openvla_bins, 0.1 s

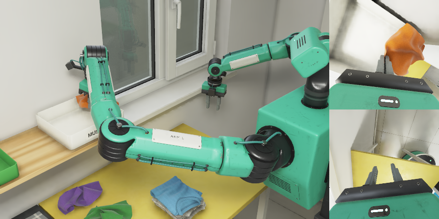R 236 -15 1988, 0 87 49, 92 19 -34, 40. L -265 -16 1488, -16 78 60, 44 -49 76, 3. Base. Camera 1907, 0 -87 -49

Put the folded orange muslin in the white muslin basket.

128 128 128 128 128 128 92 126 134 125 128 128 128 11 128 128 128
